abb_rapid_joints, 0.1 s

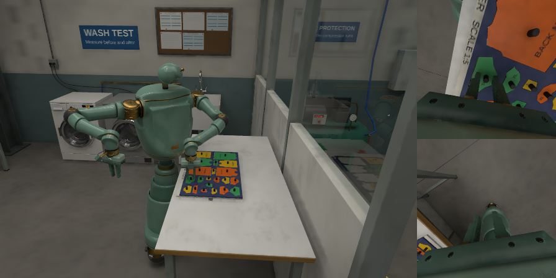R joints 76 99 -84 126 112 -93 -68, 300 -446 124, 0 0 -100, -83 -56 0, 26. L joints 82 3 -103 84 104 -89 78, 414 -47 22, 0 -1 -100, 54 84 0, 26. Torso joints 366. Base. Camera 1530 -765 827, -73 56 -39, 60 80 1
T_ROB_R: MoveAbsJ [76.2,98.7,-84.1,126.4,112.1,-92.7,-68.2], vmax, fine, tool0;
T_ROB_R: g_MoveTo 25.9;
T_ROB_L: MoveAbsJ [82.4,2.5,-103.1,84.0,104.2,-89.4,77.9], vmax, fine, tool0;
T_ROB_L: g_MoveTo 25.9;
Set_torso [365.9];
Set_base [0.0,0.0,0.0];

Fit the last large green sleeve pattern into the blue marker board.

T_ROB_L: MoveAbsJ [83.3,2.6,-102.9,84.6,105.1,-89.9,78.4], vmax, fine, tool0;
Set_base [-0.1,0.0,0.0];
